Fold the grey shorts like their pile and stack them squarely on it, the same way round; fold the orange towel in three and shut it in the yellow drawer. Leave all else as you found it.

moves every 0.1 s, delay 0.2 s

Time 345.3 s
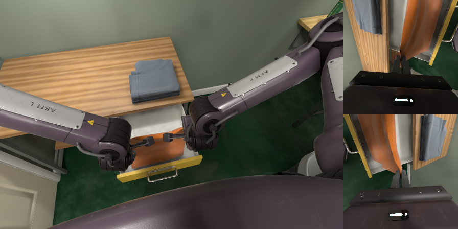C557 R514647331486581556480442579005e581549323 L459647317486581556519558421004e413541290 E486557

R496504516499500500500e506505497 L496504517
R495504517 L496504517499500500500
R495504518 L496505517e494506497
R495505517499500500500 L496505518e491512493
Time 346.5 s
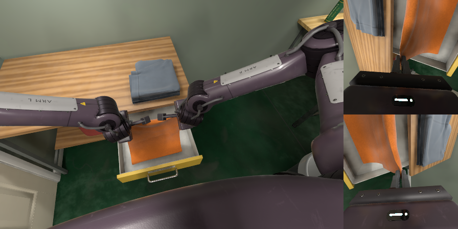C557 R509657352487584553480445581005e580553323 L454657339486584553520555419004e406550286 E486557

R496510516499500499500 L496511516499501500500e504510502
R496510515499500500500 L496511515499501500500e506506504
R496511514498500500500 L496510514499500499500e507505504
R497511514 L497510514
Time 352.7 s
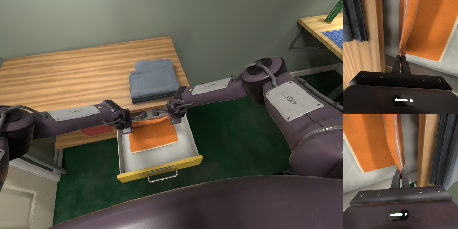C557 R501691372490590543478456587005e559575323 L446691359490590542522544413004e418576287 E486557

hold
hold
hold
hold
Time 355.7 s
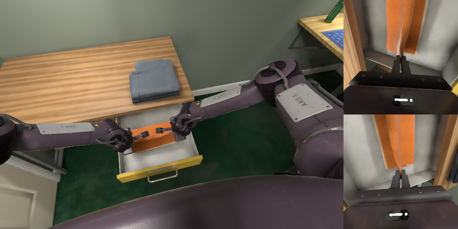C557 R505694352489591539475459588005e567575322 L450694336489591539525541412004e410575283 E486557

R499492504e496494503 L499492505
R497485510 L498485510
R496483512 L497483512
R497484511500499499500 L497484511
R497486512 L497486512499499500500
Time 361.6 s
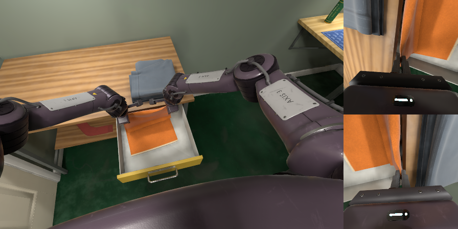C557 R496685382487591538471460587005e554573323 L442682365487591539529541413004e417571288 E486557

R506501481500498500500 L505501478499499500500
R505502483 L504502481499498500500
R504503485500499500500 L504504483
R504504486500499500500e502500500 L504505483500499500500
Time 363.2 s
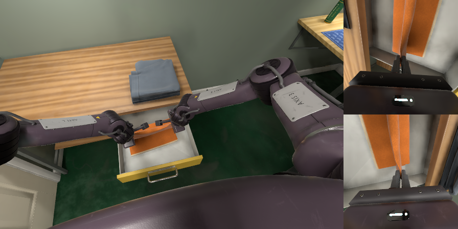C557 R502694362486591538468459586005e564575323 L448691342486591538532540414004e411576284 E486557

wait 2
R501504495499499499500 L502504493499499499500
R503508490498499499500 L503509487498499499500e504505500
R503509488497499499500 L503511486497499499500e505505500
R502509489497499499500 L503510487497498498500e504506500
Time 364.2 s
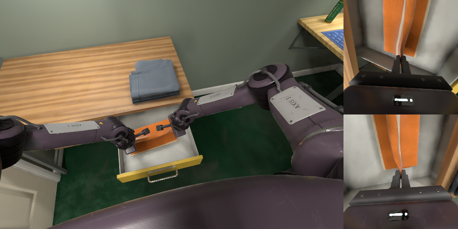C557 R504700357487594532465465587005e564578321 L450698335487594532535535413004e413578283 E486557

R502510491497500499500 L503511490497499499500
R502510491497499499500 L502511490497500498500
R502510492496499498500 L502511492497500498500
R502510493496499498500 L501511493496499499500
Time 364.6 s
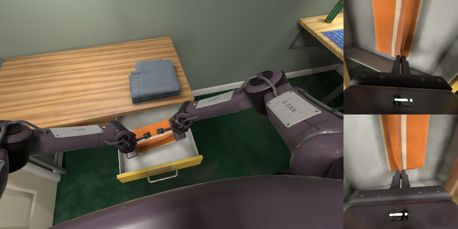C557 R505704353488595528464470588005e563581320 L452703331489595528537530412004e415582282 E486557

R501509495497500499500 L501510494497499499500
R501509496497500499500 L501510495497500499500
R500509496497500499500 L502510495497500499500
R500508496497500499500 L501510496497500498500
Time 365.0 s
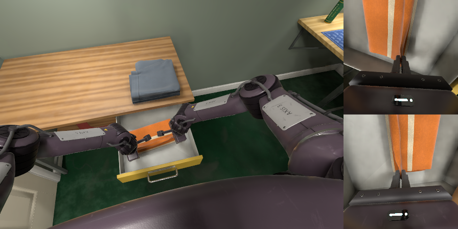C557 R505709351490597523462475589005e560584319 L452709328490597523538525411004e416585282 E486557

R501508497498500499500 L500510496497500498500
R500508497498500499500 L500508497497500499500
R500504498 L500504498
L500501498
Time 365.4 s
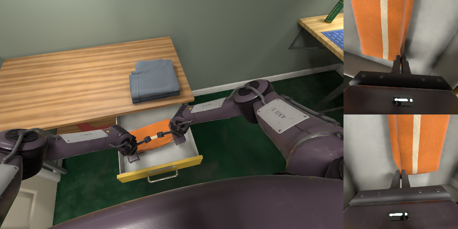C557 R505713350492598519462479590005e557587317 L453713327493598519538520410004e419588281 E486557

hold
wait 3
R501500499500499500510 L500500499500500500510
R501500499499499500508 L500500499500500500509
hold
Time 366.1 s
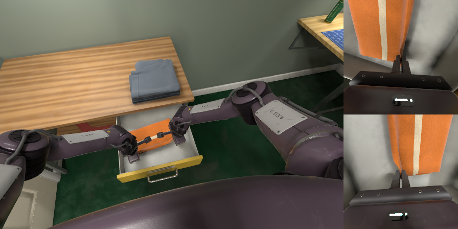C557 R505714350492598519462480590005e556588317 L453714327493598518538520410004e420589281 E486557

R500499499500500499515 L500499499500500500510
hold
R500499500500500500513 L500499499501500500512
R501498499
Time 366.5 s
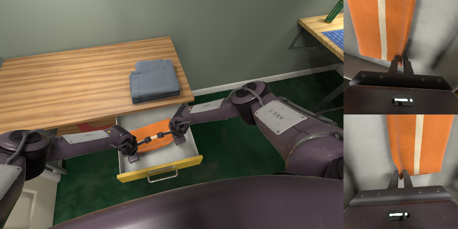C557 R505714350493598518461480590014e555588317 L453714327492598518538520410014e420589281 E486557

R501498499 L499498499
R500498499
R500497499 L500497499
R500494498 L501494498
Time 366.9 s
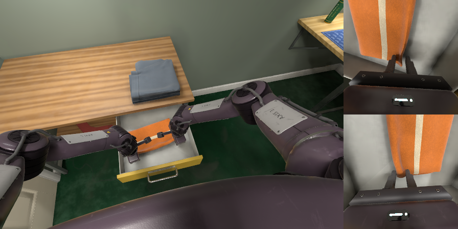C557 R506714350492598518461481590027e556588317 L452714327492598519538520410026e420589281 E486557

R501490497501500500500 L501490498
R501486496 L501486497501500501500
R502483496501500500500e508488506 L501483496
R502481495501500501500e509486506 L501481494e491488503
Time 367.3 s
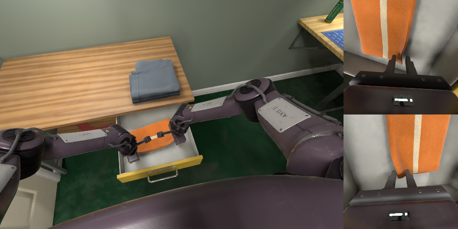C557 R506712349492598518461480590027e558586318 L453712326492598519538520410026e418588281 E486557

R503479494501501501500 L501479494501500500500e491486503
R503477493502501501500 L500478493502500501500
R504476493503500501500 L500478492503501502500
R508474492504501501500 L500475491504501502500
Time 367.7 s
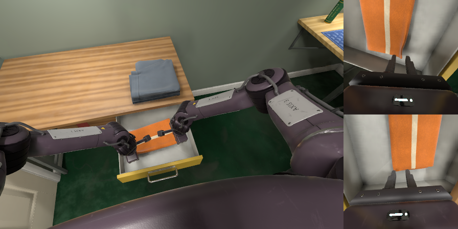C557 R507704347491598520462478590027e563580320 L453704325492598520538522410026e413582281 E486557

R510471492504501502500 L500473489504501501500
R512468491504500502500 L499471487504501501500
R514466490504501501500e525479499 L498470485504501502500e486484497
R516464489504501501500e526478497 L498468485504500502500e487483497
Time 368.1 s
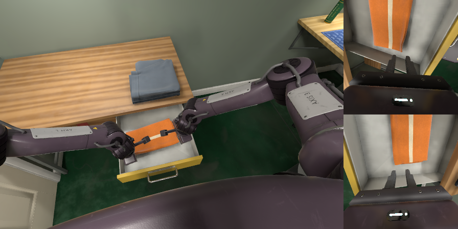C557 R510690344489596526463472589027e573573321 L453691320490596526536528411026e406576280 E486557

R516465490503501501500e527480494 L498469485504500501500e487485496
R510478493502500501500e517488496 L498480490e492491496
L499494496
R500500500
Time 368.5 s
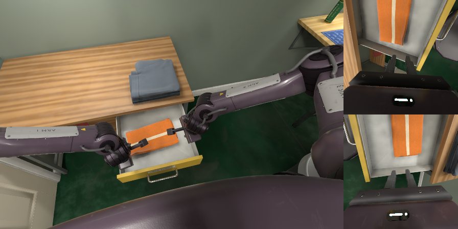C557 R517675340487594532465466587027e586563320 L452678314488594532535535413026e399569278 E486557

hold
hold
hold
R501499498 L501499498
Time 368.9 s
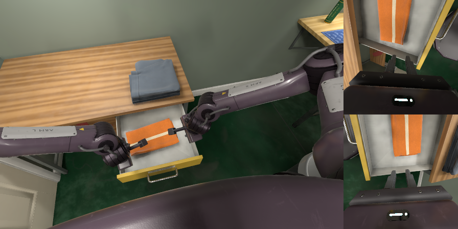C557 R517675340487594532465466587027e587562319 L452677314488594532535534413026e399568277 E486557

R501499498 L501499498
hold
hold
R509494498500500500505 L501509508497500499495
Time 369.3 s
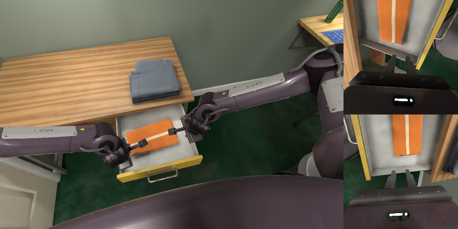C557 R517675340487594532465466587027e587562320 L452677314488594532535534413026e399568278 E486557

R519489496500500500510 L503518518494501498489
R523488496 L503521520493501498500
R523487497500500500516 L503520518492500498484
R522488496 L502519516493500497500
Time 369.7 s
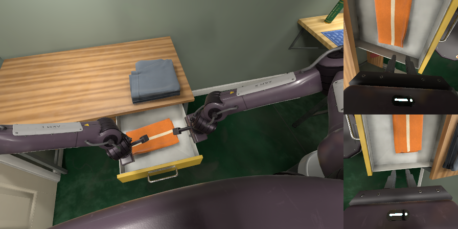C557 R523672339487594532465466587027e592561317 L453683319490596527535528411026e402570279 E486557

R521488496500500500505e523497482 L501519514493501497489
R521488496e523498480 L501519511493501497500
R521488496500501500505 L502518509493500497495
R520488497 L501517506493500498500
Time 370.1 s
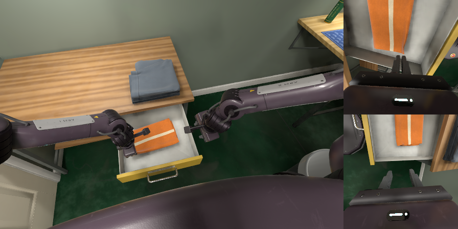C557 R532666338487594531465466587048e603557310 L454692326494599515535516408004e409575282 E486557

R520488496500500500505 L501517504494501498500
R520488496 L500517502496500498500
R520488496500500499505 L499518501497500499500
R520488496 L499518500498500499500
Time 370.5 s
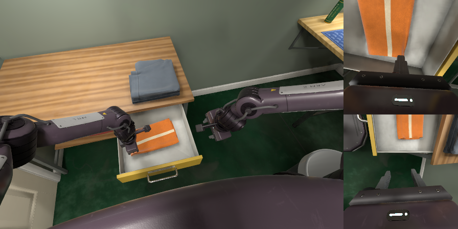C557 R542661337487594531465466587058e612555301 L454700329498600505535505407000e417580285 E486557

R519489497500500500505 L500517499499500499500
R519489496 L500514499499500499500
R519489497500500500505 L500511500498500500500
R518489497 L500508497499500500500
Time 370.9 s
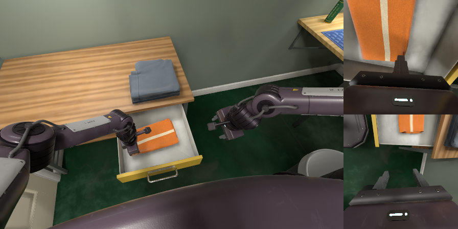C557 R551657336487594531465466587068e620553291 L455709330499600501535502406000e424586284 E486557

R518489497500500500504 L501506495
R517489496 L501505493
R516490496501500499503 L501504492
R515491497 L501503492
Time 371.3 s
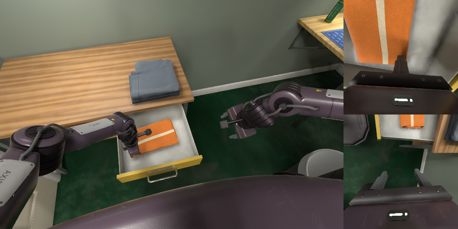C557 R558652335487594531465466587077e625552280 L455712329499600500535500406000e427589284 E486557

R513492498500500500504 L501504493
R512493498 L501504495
R510493498 L501504496
R509494497 L501505496
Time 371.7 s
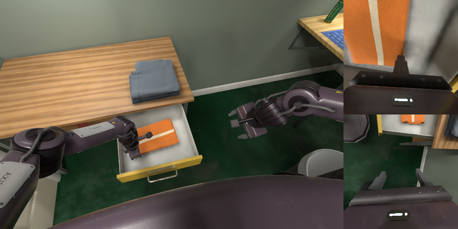C557 R565649335487594532465466587084e628551271 L456714327499600500535500406000e427591283 E486557

R507495497 L500505497
R505496498 L499504498
R503497499500500500503 L499502498
R502498499e500505497 L499497498501500500500
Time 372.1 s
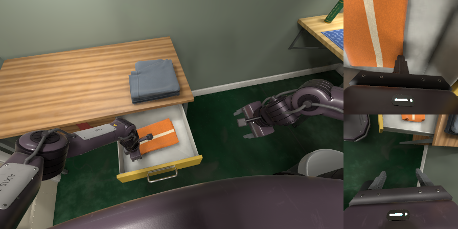C557 R570646334487594532465466587084e629551265 L456717326499600500535500406000e428592282 E486557

Re500504500 L499490498e492491504
L500482498502500501500
L500476498503500501500
L500474497
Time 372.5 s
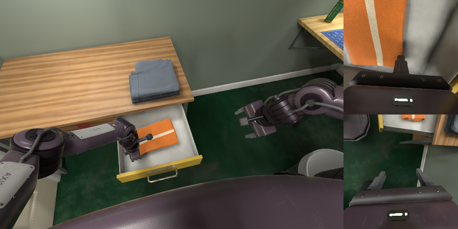C557 R571646334487594531465466587087e629552263 L456714325499600501535502406000e426591283 E486557

L500474496502500501500
L502475496504503501500
L503475494506506502500
L504474491508506502500e483482500
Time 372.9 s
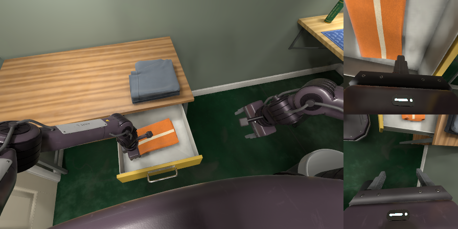C557 R571646334487594531465466587087e630552263 L457703324497600506535506406000e418584284 E486557

L506473488508506502500
L508474486508506502500
L510475485508507502500
L510478484507507502500
